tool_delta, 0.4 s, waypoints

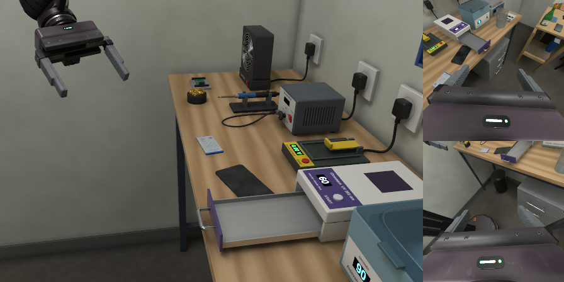R -275 248 165, 30 62 73, 81 23 -53, 110. L -209 229 633, 57 56 -60, -74 2 -67, 110. Camera 441, 1 49 87, 100 -2 0

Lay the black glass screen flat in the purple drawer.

R500500500500500500500 L501384590489485509480
